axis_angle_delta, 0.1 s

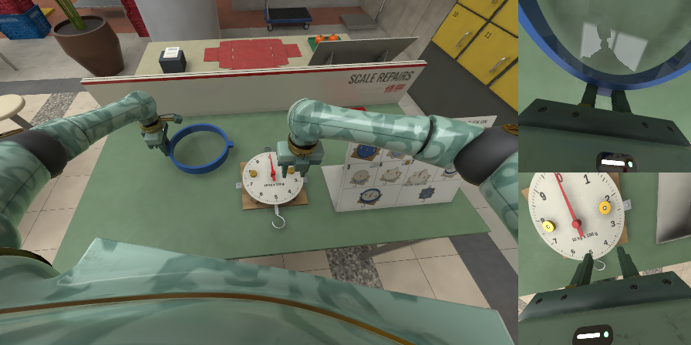R 421 -41 151, -1 0 -100, 21 -98 0, 44. L 514 440 49, -1 0 -100, -96 -26 1, 24. Base. Head 9 58. Camera 111 12 633, 52 9 -85, 16 -99 0

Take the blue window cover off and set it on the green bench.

right position: 1.1 3.6 -2.6; rotation: 0.12 -0.22 0.97 2.2
left position: 0.1 0.1 -3.0; rotation: -0.41 -0.87 -0.28 0.6; gripper: 1.4
base: 0.0 0.0 0.0
head: 0.1 -0.1
